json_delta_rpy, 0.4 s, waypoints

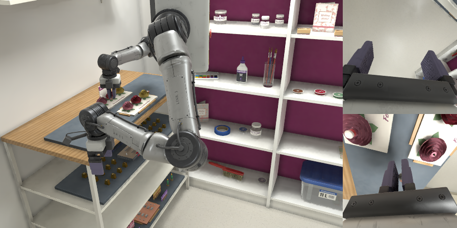R 384 -215 108, 2 -6 -100, -100 -9 -1, 11. L 266 363 112, 0 0 -100, 0 -100 0, 94. Base. Camera -79 1251 742, 10 -89 -45, -99 -10 -4

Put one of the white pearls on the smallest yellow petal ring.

{"right": {"position": {"x": -49.2, "y": -61.3, "z": 2.8}, "rotation": {"roll": -28.2, "pitch": -2.4, "yaw": 30.3}, "grip": 0.00}, "left": {"position": {"x": 0.6, "y": 0.5, "z": 0.6}, "rotation": {"roll": 0.1, "pitch": 0.0, "yaw": 0.0}}, "base": {"forward": -0.2, "left": 0.0, "turn_left": 0.0}}
